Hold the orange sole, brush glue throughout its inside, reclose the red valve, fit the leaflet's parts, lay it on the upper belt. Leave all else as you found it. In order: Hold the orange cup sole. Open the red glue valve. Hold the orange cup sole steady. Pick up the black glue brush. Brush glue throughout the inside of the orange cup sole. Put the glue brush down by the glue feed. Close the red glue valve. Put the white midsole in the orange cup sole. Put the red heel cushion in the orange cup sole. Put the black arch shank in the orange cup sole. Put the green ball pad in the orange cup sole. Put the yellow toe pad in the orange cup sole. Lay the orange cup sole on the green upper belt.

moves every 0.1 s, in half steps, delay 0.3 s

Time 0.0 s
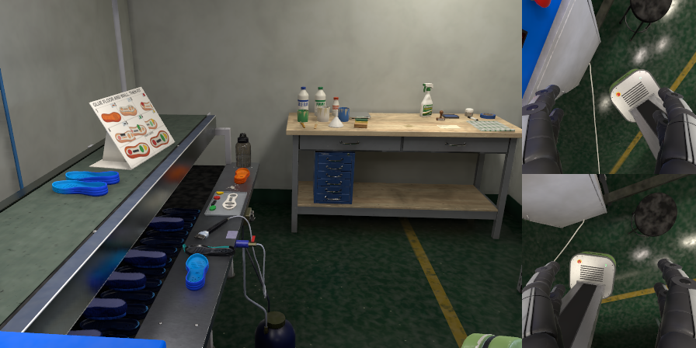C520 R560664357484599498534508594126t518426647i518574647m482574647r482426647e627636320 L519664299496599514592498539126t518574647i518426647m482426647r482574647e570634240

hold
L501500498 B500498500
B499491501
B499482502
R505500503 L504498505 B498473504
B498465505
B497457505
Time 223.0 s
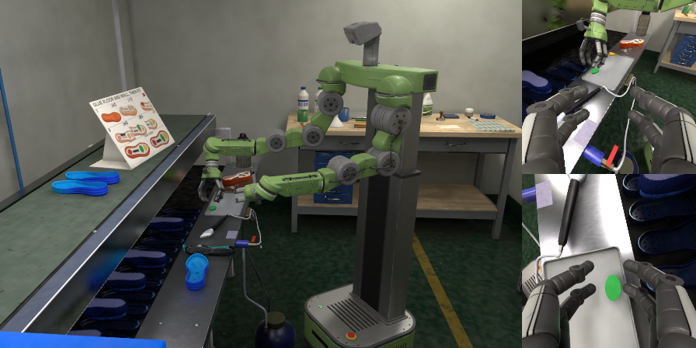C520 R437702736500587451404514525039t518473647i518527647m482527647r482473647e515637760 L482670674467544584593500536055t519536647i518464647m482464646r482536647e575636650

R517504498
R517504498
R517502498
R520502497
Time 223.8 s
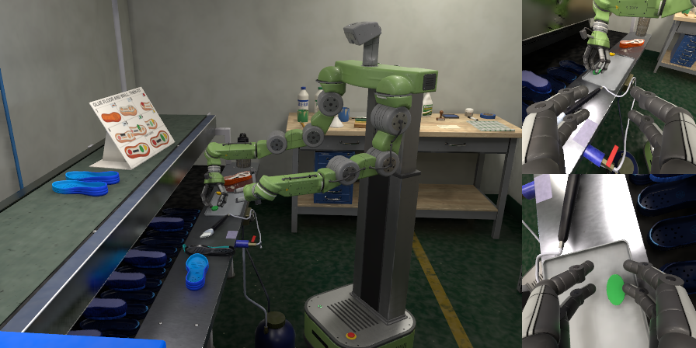C520 R442707735502587451405517527039t518473647i518527647m482527647r482473647e516638760 L482670674467544584593500536055t519536647i518464647m482464646r482536647e575636650

R504458502506500519500
R504460500506500522500
R504466500505500521500
R504480500
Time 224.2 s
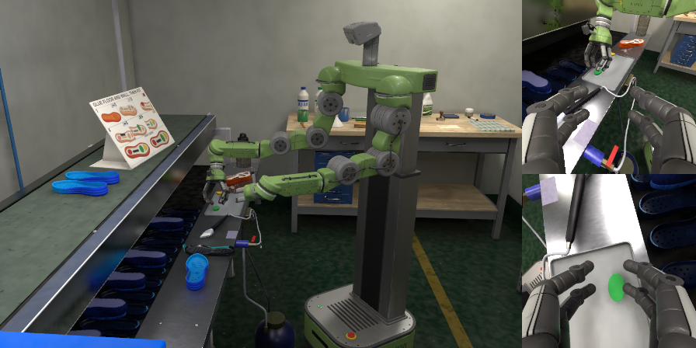C520 R443702736498588452404512527039t518473647i518527647m482527647r482473647e520640760 L482670674467544584593500536055t519536647i518464647m482464646r482536647e575636650

R502492501
R500498500500500500500
hold
R503502499
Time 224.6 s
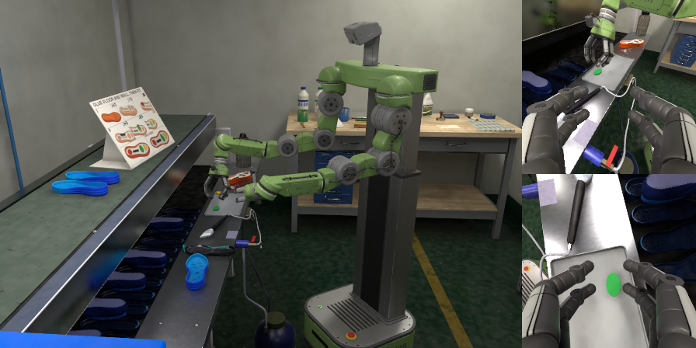C520 R443696736488588455404500527039t518473647i518527647m482527647r482473647e528642759 L482670674467543584593500536055t519536647i518464647m482464646r482536647e575636650

R500518500
R496538500
R495548502
R496546500
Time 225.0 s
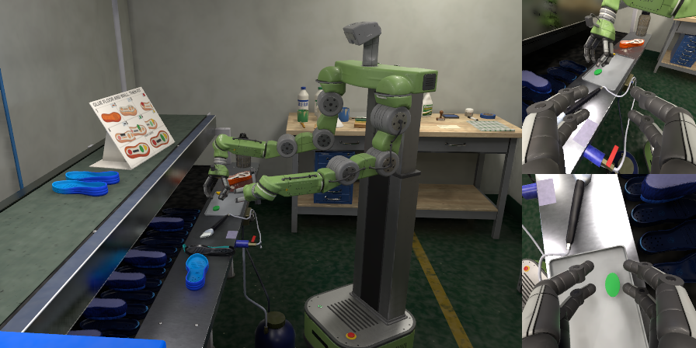C520 R443697736488588455404501527039t518473647i518527647m482527647r482473647e528642759 L482670674467544584593500536055t519536647i518464647m482464646r482536647e575636650

R500536500
R501522498
R503510499
R504502500
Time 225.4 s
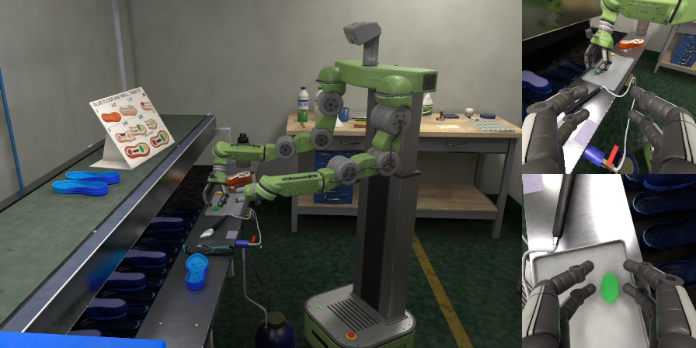C520 R441707736488588454404501527039t518473647i518527647m482527647r482473647e526644759 L482670674467544584593500536055t519536647i518464647m482464646r482536647e575636650

hold
hold
Rt500504500i500497500m500497500r500504500
Rt500506500i500495500m500495500r500506500
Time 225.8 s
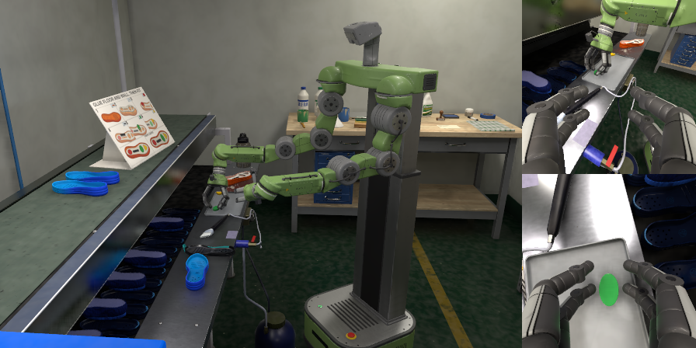C520 R441709736487588455404500527039t518473647i518527647m482527647r482473647e526645759 L482670674467543584593500536055t519536647i518464647m482464646r482536647e575636650

Rt500506500i500495500m500495500
Rt500505500i500495500m500495500r500506500
Rt500503499i500497499m500497499r500503499
Rt500504499i500495499m500495499r500506499
Rt500500499i500498500m500497500r500503500
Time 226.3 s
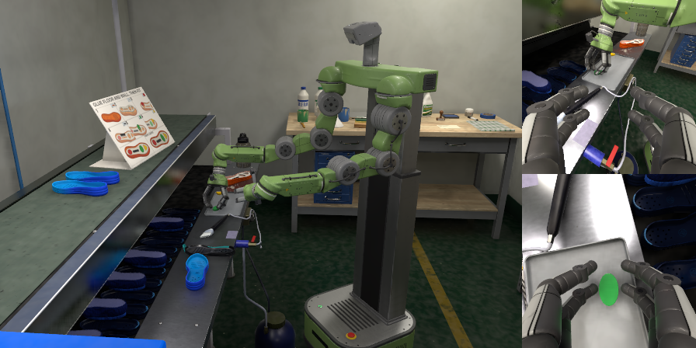C520 R441709736487588455404500527030t518478647i518523647m482524647r482477647e526645759 L482670674467544584593500536055t519536647i518464647m482464646r482536647e574636650

Rt500499500m500497500
Rm500496500
Rr500503500
Rm500495500
R503498499r500504499
R503480499
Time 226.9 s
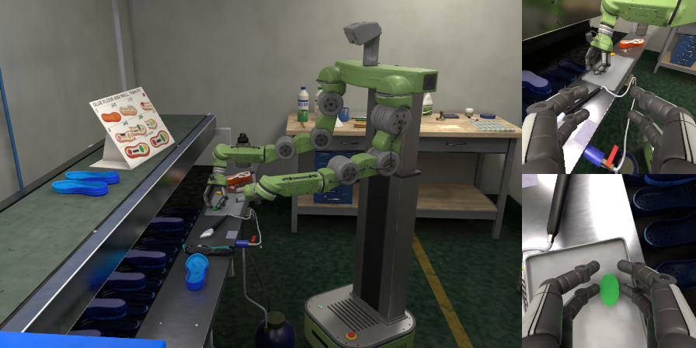C520 R441709736487588455404500527023t518480646i518519647m482522647r482479647e526645759 L482670674467544584593500536055t519536647i518464647m482464646r482536647e574636650

R504456500m500495499
R505436503r500505498
R506432510500506500500m500494498
R511444534500518500500r500505498e518498510 Le496498498
R517458557500530500500
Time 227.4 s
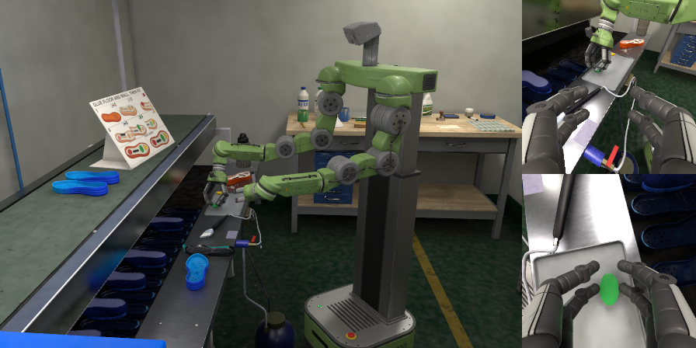C520 R441703736487588455404500527023t518480646i518519647m482521648r482479647e526644759 L482670674467544584593500536055t519536647i518464647m482464646r482536647e574636650

R522478578500538500500r500506498
R523492588500544500500m500494497
R524500590500546500500r500507498
R523498588500548500500
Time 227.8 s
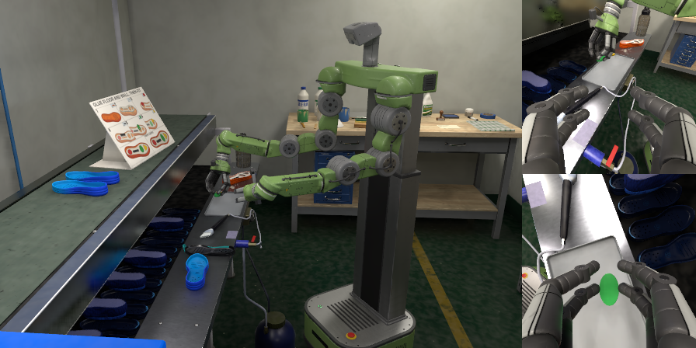C520 R443693745480588457409500542023t518480646i518519647m482521647r482479647e531643761 L482670674467543584593500536055t519536647i518464647m482464646r482536647e575636650

R523498588500548500500m500493498
R525500589501546498500
R524498590501546498500r500508498
R522498589502546501500
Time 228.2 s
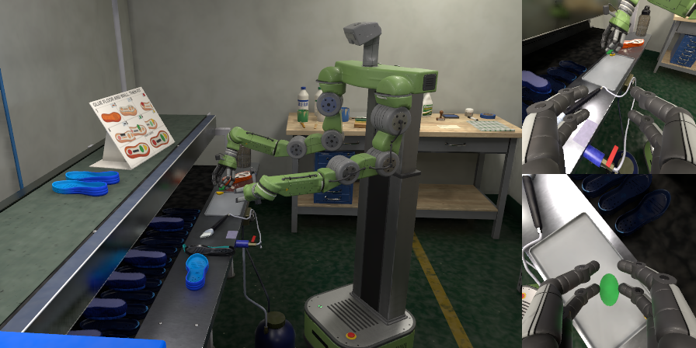C520 R447693764467588466428500569023t518480646i518519647m482521646r482479647e541646765 L482670674467544584593500536055t519536647i518464647m482464646r482536647e574636650

R522500589502548501500
R525498589500548500500m500492498r500508498
R525496589500546500500r500509498
R523498588503546499500
